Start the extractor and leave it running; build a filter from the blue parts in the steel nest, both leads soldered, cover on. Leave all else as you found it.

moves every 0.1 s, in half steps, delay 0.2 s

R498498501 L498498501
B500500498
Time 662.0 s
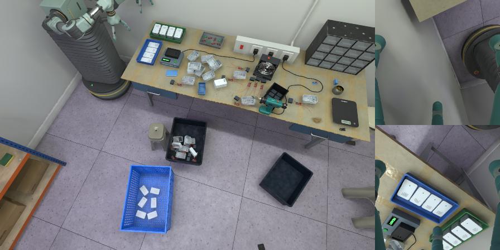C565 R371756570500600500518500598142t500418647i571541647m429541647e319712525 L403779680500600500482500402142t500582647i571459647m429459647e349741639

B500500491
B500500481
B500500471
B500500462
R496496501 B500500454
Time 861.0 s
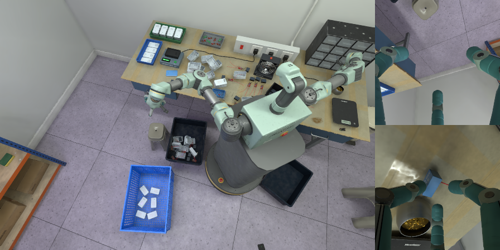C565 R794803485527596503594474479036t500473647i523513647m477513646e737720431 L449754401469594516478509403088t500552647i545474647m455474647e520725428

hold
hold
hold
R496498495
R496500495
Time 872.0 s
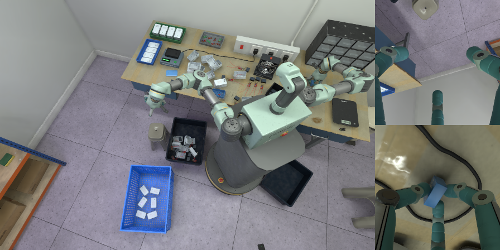C565 R747809482512599507597489478020t500480647i514510646m486510645e744720415 L449754401469594516478509403088t500552647i545474647m455474647e520725428

hold
hold
hold
hold
hold
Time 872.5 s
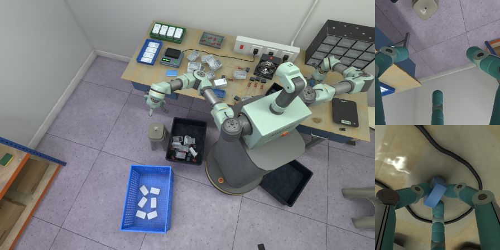C565 R747809483512599507597490478020t500480647i514510646m486510645e744720415 L449754401469594516478509403088t500552647i545474647m455474647e520725428

Ri497497498m501498499
Rt500502498i501499499m499499499
Rt500496499i506502500m494502500
Rt500492500i510504501m490504501
Rt500492501i510504502m490504502
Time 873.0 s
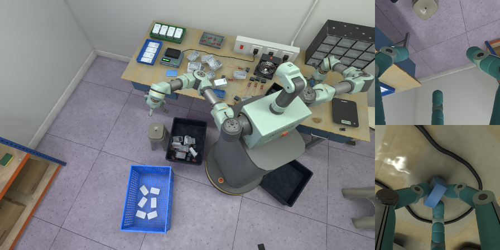C565 R747809483512599507597490478021t500479646i514510645m485510645e744720415 L449754401469594516478509403088t500552647i545474647m455474647e520725428

Ri507503501m494503501
Rt500498500i503502500
hold
hold
hold
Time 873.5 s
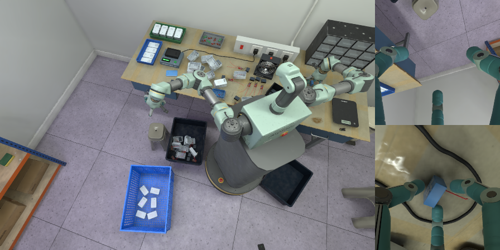C565 R747809483512599507597490478041t500471647i525514646m475514646e744720415 L449754401469594516478509403088t500552647i545474647m455474647e520725428

hold
hold
R499496498499498503500
R501494497497498510500
R501492497496498517500
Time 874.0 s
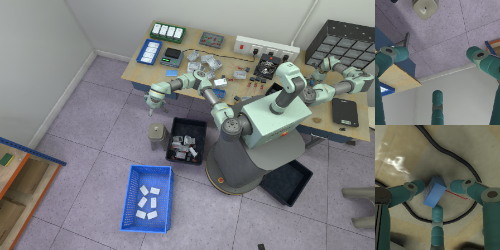C565 R747809483511599507597490479041t500471646i525515646m475514646e744720415 L449754401469594516478509403088t500552647i545474647m455474647e520725428

R501490497496500523500
R504490499495498526500
R504490499495498526500
R502492499495498521500
hold
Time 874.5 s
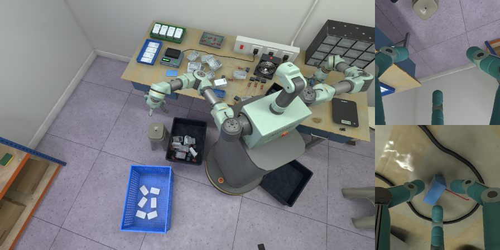C565 R747808482497600503598503480041t500471646i525515646m475514646e743720416 L449754401469594516478509403088t500552647i545474647m455474647e520725428

hold
hold
hold
hold
hold
